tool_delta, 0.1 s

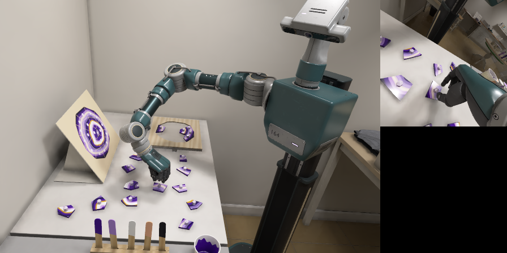R -52 664 790, 0 100 1, 98 0 -21, 8, tips 15 30 125, 15 64 125, 7 43 74, -10 40 66, -21 39 60. Base. Camera 1512, 5 47 88, 99 -10 0

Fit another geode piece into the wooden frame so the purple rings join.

R501501500500500500501t500500500i500499500m499500499r500500500l500500500 B500500500
